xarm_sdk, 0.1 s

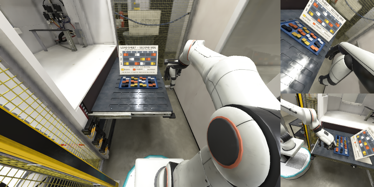R 599 -59 163, -2 -1 -100, 100 5 -2, 86, tips 21 12 177, 33 117 178, 9 121 178, -14 57 94, -30 55 85. Base. Head 0 42. Camera 25 156 562, 74 0 -67, 0 -100 0
arm.set_servo_cartesian([598.7, -58.7, 162.7, -179.0, 0.4, 93.0])
arm.set_gripper_position(537)
arm.move_thumb(21.5, 11.9, 176.5)
arm.move_index(33.4, 117.2, 178.1)
arm.move_middle(8.6, 121.4, 177.9)
arm.move_ring(-14.3, 57.1, 93.7)
arm.move_little(-30.2, 55.3, 84.8)
base.move(0.0, 0.0, 0.0)
head.move(0.1, 41.9)

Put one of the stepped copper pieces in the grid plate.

arm.set_servo_cartesian([632.7, -31.2, 150.1, -180.0, 0.0, 94.5])
arm.set_gripper_position(418)
arm.move_thumb(21.5, 21.8, 176.5)
arm.move_index(33.4, 105.3, 178.1)
arm.move_middle(8.6, 109.4, 177.9)
arm.move_ring(-14.6, 56.9, 94.0)
arm.move_little(-29.7, 55.3, 84.5)
base.move(0.2, -0.1, 0.0)
